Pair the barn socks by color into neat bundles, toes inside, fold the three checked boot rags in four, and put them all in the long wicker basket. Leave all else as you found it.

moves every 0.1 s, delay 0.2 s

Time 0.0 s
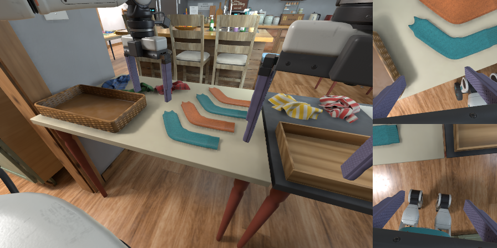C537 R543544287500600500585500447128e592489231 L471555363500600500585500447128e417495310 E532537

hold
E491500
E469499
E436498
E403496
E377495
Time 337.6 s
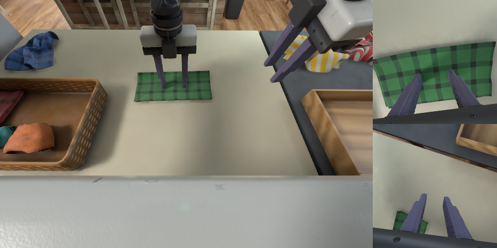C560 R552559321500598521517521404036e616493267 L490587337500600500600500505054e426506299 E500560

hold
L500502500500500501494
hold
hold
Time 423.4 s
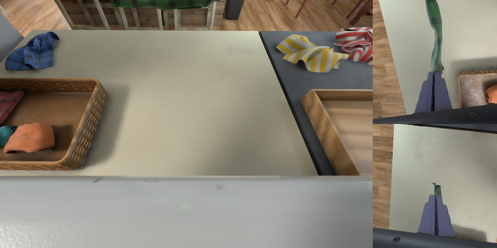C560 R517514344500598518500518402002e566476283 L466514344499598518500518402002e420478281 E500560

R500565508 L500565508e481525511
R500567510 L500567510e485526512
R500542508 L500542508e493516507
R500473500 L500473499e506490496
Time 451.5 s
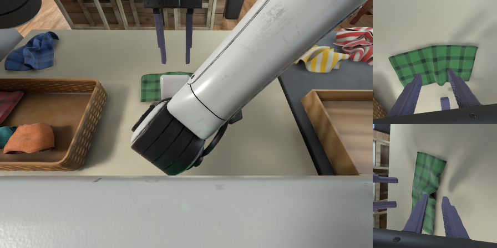C560 R496577314500567574500574433030e548483288 L492568342500597475600500500057e445509301 E500560

hold
hold
R507497499497499500500 L500500499502500500500
R515494498493499499500 L500500499504500500500
R521492497491499499500 L500500498505500500500
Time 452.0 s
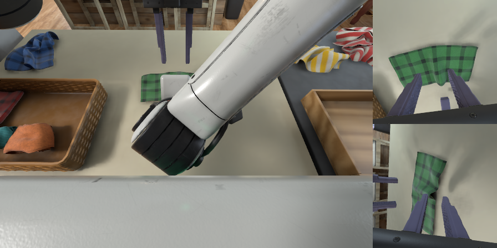C560 R497577314500569573500573431030e550483288 L492568342500597476600500500057e444508300 E500560

R526491496490499499500 L500501497504500500500
R529490496491499499500 L500504495504500500500
R530489498491499499500 L500507492505500500503
R533489501490498498500 L499509490505500500500
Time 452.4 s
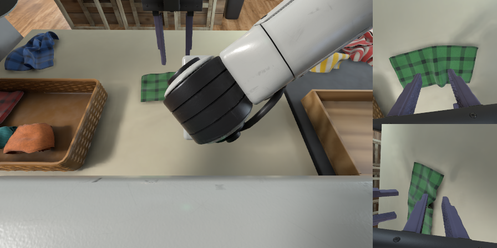C560 R508573312500578563502563422030e570480286 L492569340499599483600501500057e438506300 E500560

R536488504489497498500e556503481 L499511488505500500500
R540488506489497498500e557508477 L499514488505500500500
R543487508489497498500e555514475 L499514487505500499500e485497497
R544487510489497498500e549516475 L499514488504500500500e487496497
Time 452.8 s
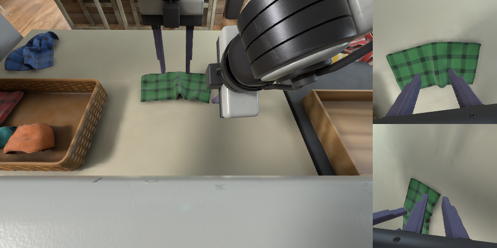C560 R524567314499587549507549413030e594482278 L492574335499600492600501500060e430506299 E500560

R543487511489497498500 L500514490504500500500
R540488510489497498500 L500515492503500500500
R537489509489497498500 L499515494
R530491507490496498500 L500515495501500500500
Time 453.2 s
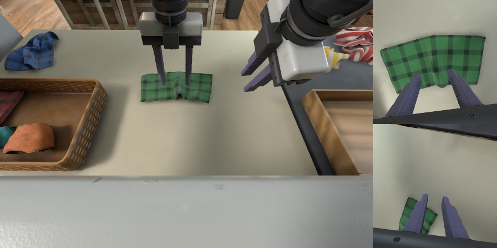C560 R542562318499594534512534407030e613490269 L492580331499600498600501500060e426505298 E500560

R522493505490496498500 L500514496
R512496503494498498500 L500511498
L500508500
L500504500
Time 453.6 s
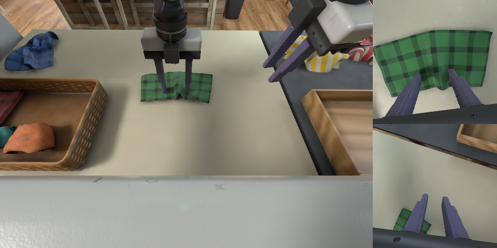C560 R552559320499598521517520404030e617493267 L492586329499600499600501500060e425507299 E500560

hold
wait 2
L500501500500500500493
hold
L500501500500500500493
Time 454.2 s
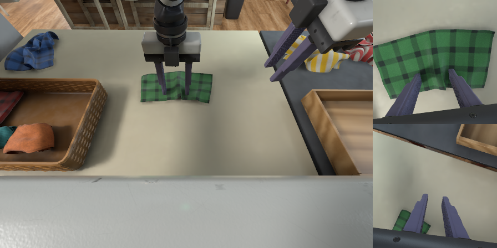C560 R552559320500598521517521404030e617493267 L492587329500600499600500500059e425508299 E500560

hold
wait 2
L500501499500500500493
hold
hold
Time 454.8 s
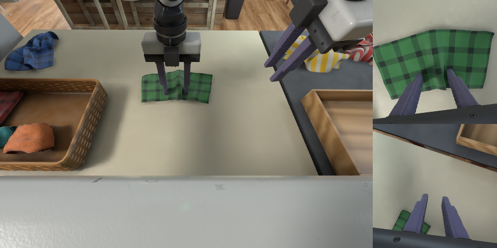C560 R552559320500598521517521404030e617493267 L492587329500600500600500500046e424508299 E500560

hold
L499501499500500501493
hold
hold
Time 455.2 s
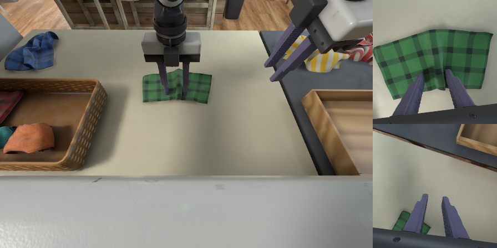C560 R552559320500598521517521404030e617493267 L492587329500600500600500500039e424508299 E500560

hold
L500501499499500500493
hold
hold
hold
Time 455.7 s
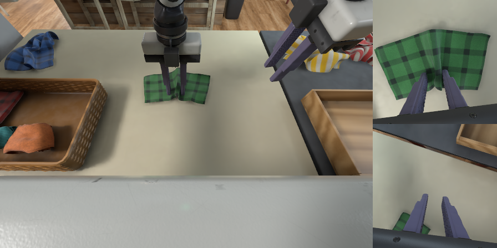C560 R552559320500598521517521404030e617493267 L492587329500600500600500501032e424508299 E500560

L500501499500500500494
hold
hold
hold
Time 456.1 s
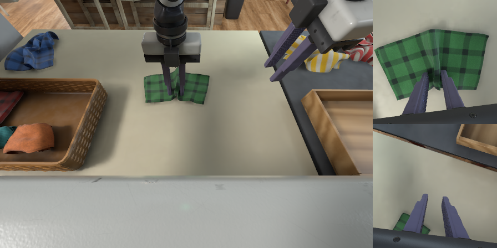C560 R552559320500598521517521404030e617493267 L492587329500600500600500501026e424508299 E500560

L499501500500500500493
hold
hold
L500501499
hold
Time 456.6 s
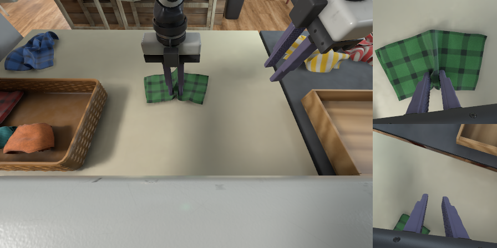C560 R552559320500598521517521404030e617493267 L492587329500600500600500501019e424508299 E500560

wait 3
L500499500499500500503
L500496500499500500511
L500494501
L500492502501500500521
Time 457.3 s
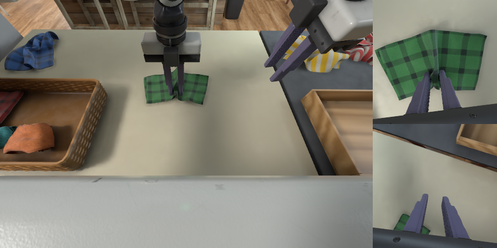C560 R552559320500598521517521404030e617493267 L492586329500600499600500501019e424508299 E500560

L500493502
L500495503500500500503
L500497507
L500499511500500500503
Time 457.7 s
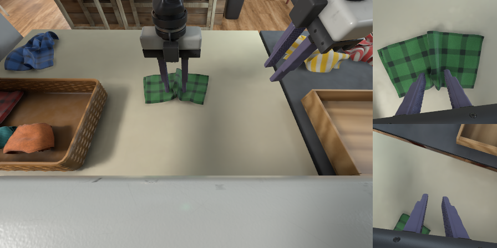C560 R552559320500598521517521404030e617493267 L492583330500600500600500501043e424507298 E500560

L500500514
L501500515500500500504e509500502
L501500513
L500500511
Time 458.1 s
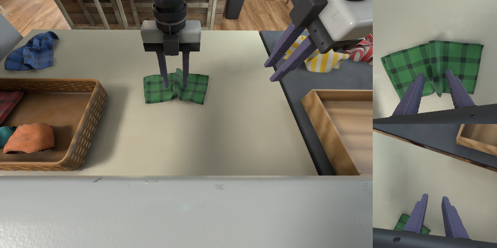C560 R552559320500598521517521404030e617493267 L492583335500600499600500501050e427507299 E500560

L500501506
hold
hold
hold
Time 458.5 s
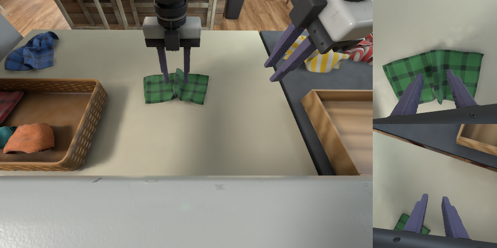C560 R552559320500598521517521404030e617493267 L492583338500600499600500501050e428508300 E500560

L499503500500500500496
L499506500500500500492
L500508500
L500507501
hold
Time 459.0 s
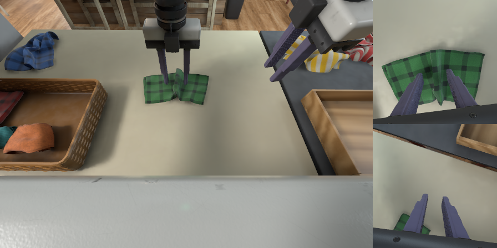C560 R552559320500598521517521404030e617493267 L492585338500600499600500501050e428509300 E500560

hold
L500500500500500500492
hold
hold
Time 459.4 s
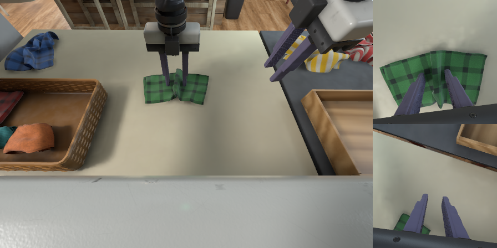C560 R552559320500598521517521404030e617493267 L492586339500600499600500501034e428510300 E500560

hold
L500500500500500500494
hold
hold
hold
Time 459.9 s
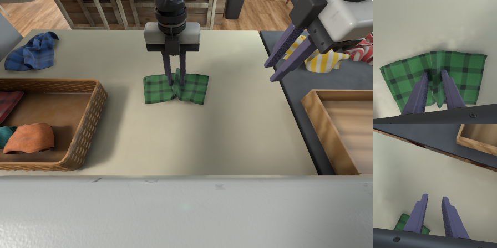C560 R552559320500598521517521404030e617493267 L492586339500600499600500501028e428510300 E500560

L500500500500500500493
hold
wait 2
L500500500500500500494
hold
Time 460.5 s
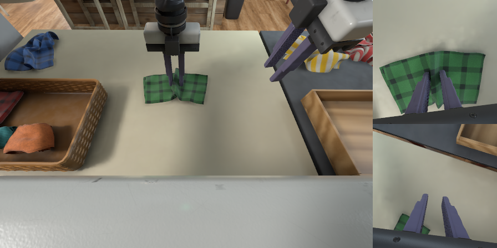C560 R552559320500598521517521404030e617493267 L492586339500600499600500501021e428510300 E500560

hold
hold
L500500500500500500494
hold
L500500500500500500495
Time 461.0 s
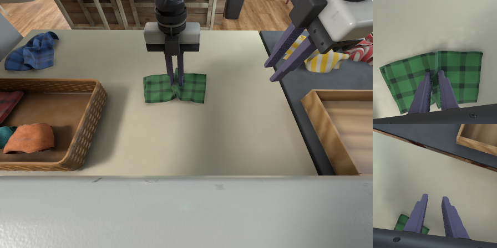C560 R552559320500598521517521404030e617493267 L492586339500600499600500501009e428510300 E500560

L500500500500500500495
hold
hold
hold
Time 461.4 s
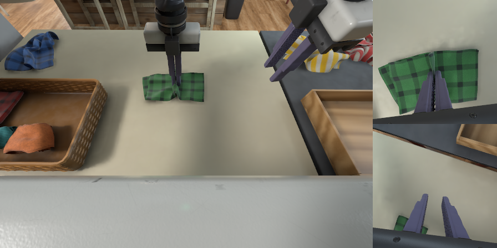C560 R552559320500598521517521404030e617493267 L492586339500600499600500501003e428510300 E500560

L500500500500500500490
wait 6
L500496500
L500491500
L500486500
L500484500
L500486500
L500489500
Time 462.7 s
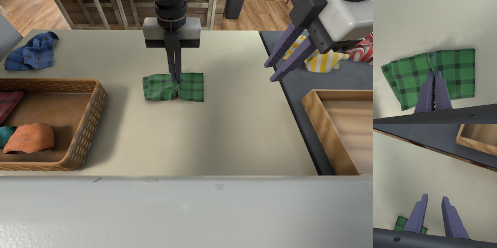C560 R552559320500598521517521404030e617493267 L492582339500600500600500501003e428507299 E500560

L500494500
hold
L500500500
hold
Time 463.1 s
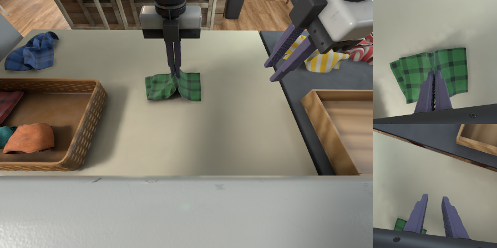C560 R552559320500598521517521404030e617493267 L492578338500600499600500501003e428506299 E500560

L500500500500500500510
L500500500500500500505
L500500500500500500510
hold
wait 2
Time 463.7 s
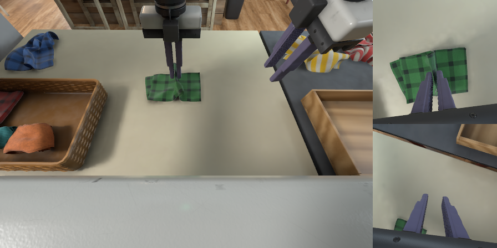C560 R552559320500598521517521404030e617493267 L492578338500600499600500501008e428506299 E500560

hold
L500503500
L500506500
L500509500
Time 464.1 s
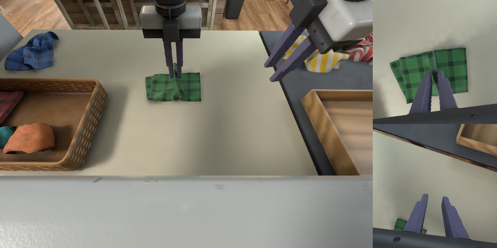C560 R552559320500598521517521404030e617493267 L492578338500600499600500501013e428506299 E500560

L500510500500500500503
L500509500e501500500
L500507500
hold
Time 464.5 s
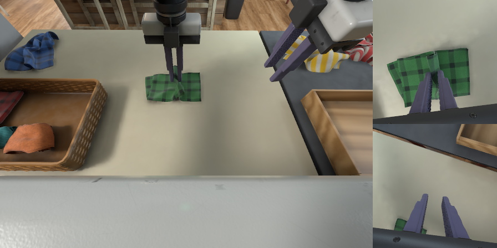C560 R552559320500598521517521404030e617493267 L492582338500600499600500501013e428508299 E500560

hold
hold
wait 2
L500499500500500497510
L501498501500500495520
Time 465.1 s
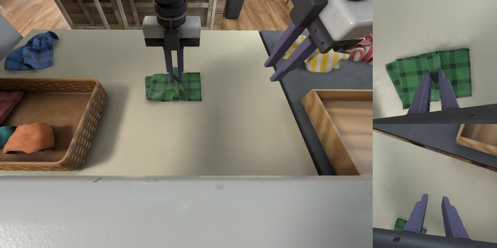C560 R552559320500598521517521404030e617493267 L492583338500600499600500501016e428507299 E500560

L502499502500500494500
L503501502500500494530
L503502503500500494500
L502502503500500495500
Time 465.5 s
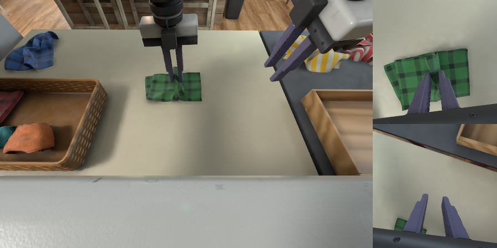C560 R552559320500598521517521404030e617493267 L492582339507600499600493501037e424509299 E500560

L502504502500500497500
L501506500
L500506500
L499505501
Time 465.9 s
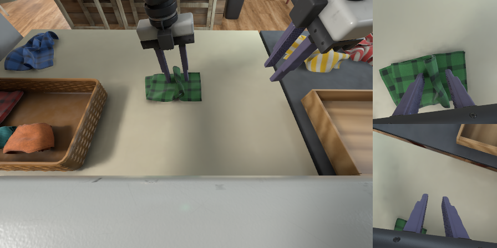C560 R552559320500598521517521404030e617493267 L493584340513599499599487501046e422511299 E500560

L500503501
L500501500500500500504
hold
L498500500500500499508
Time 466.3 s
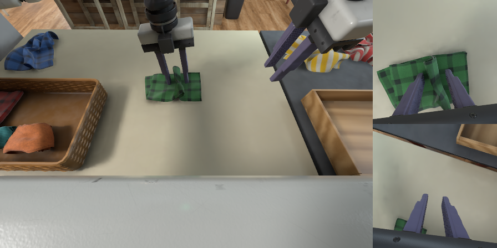C560 R552559320500598521517521404030e617493267 L493585340513599500599487501046e422512299 E500560

L497500500
L497501499500500500505
L497501499
L497501500500500500504
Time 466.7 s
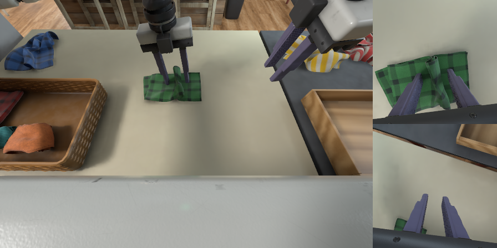C560 R552559320500598521517521404030e617493267 L493585340514599500599486501059e421512299 E500560

L497500500
hold
L499501500
L499500500
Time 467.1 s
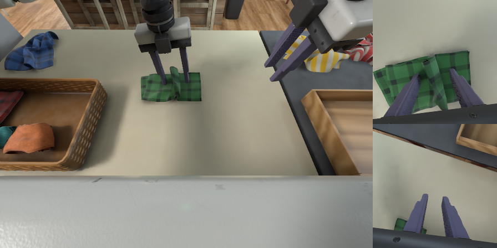C560 R552559320500598521517521404030e617493267 L491585340513599500599487500063e420512299 E500560

L500498499500500503500
L500496499500500505500
L501496500500500504500
hold
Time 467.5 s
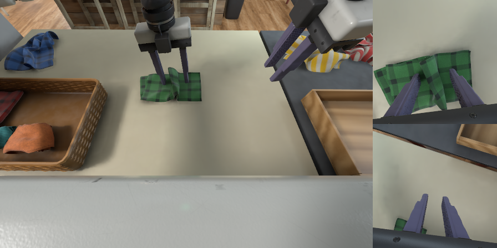C560 R552559320500598521517521404030e617493267 L491584339510600500600490500063e422510299 E500560

hold
hold
L499501501500500502496
L498502502500500505491
L498502503500500506500
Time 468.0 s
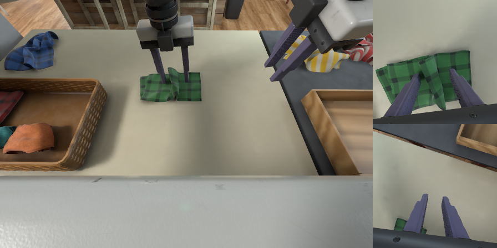C560 R552559320500598521517521404030e617493267 L491584340508600500600492501063e424510299 E500560

L498502503500500505500
L498503502500500503500
L500505500
L500506500
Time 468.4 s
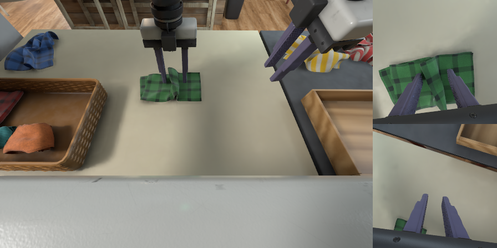C560 R552559320500598521517521404030e617493267 L490585341500600499600500501054e428510300 E500560

L500505500
L500503500
L500503500500500500505
L499503500
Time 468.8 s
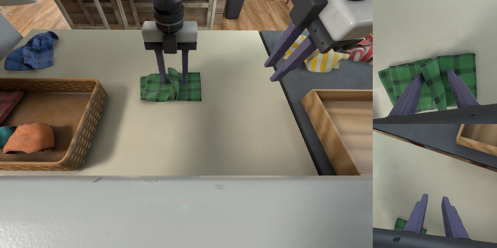C560 R552559320500598521517521404030e617493267 L490586341500600500600500500054e428511300 E500560

L498503500500500500509
L497503500
L496503500499500501508
L496503500
L496503500500500500504
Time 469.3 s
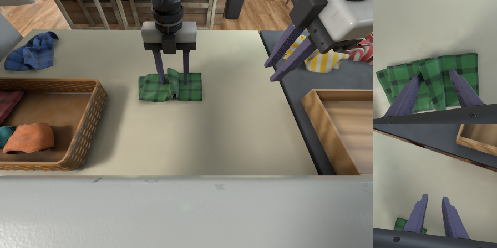C560 R552559320500598521517521404030e617493267 L490586341500600500600500500067e427511300 E500560

L495503500
hold
hold
L498502499
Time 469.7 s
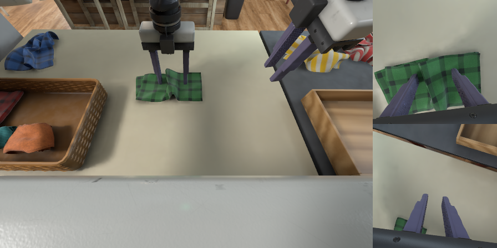C560 R552559320500598521517521404030e617493267 L489586341500600500600500500071e426511300 E500560

L498500499
L499497498e501495499
L500495497
L501493497
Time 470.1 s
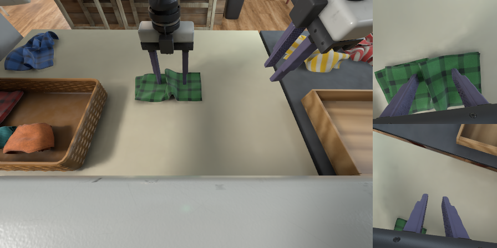C560 R552559320500598521517521404030e617493267 L488586340500600500600500500071e426510300 E500560

hold
hold
hold
L501500505500500500494
